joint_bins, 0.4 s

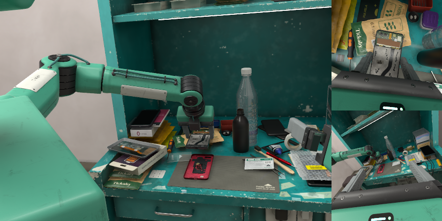R joints 43 40 -25 135 -114 52 25, 515 -76 309, 52 85 -13, 81 -53 -24, 110. L joints 102 61 -114 90 66 -70 -98, 682 518 68, 34 35 -87, 72 -69 0, 70. Torso joints 491. Camera 96 -348 516, 45 83 -32, 86 -50 -9

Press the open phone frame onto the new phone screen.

127 128 128 128 128 128 128 255 125 116 131 147 122 117 154 120 129
